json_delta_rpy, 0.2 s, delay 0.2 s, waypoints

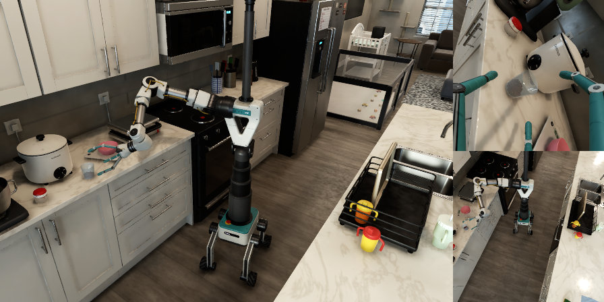R 561 -674 94, 41 -81 -43, -68 -58 45, 143, tips 0 -78 200, 68 39 200, -67 39 200. Base. Camera 1765 554 1051, -82 -31 -48, -37 93 3

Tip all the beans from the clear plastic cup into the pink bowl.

{"arm": {"position": {"x": 3.3, "y": -9.5, "z": -5.2}, "rotation": {"roll": 0.2, "pitch": 0.2, "yaw": -0.1}, "grip": 0.79, "thumb": {"thumb_x": 0.0, "thumb_y": 5.0, "thumb_z": 0.0}, "index": {"index_x": -3.5, "index_y": -2.5, "index_z": 0.0}, "middle": {"middle_x": 3.5, "middle_y": -1.5, "middle_z": 0.0}}, "base": {"forward": -0.3, "left": 0.1, "turn_left": 0.0}}
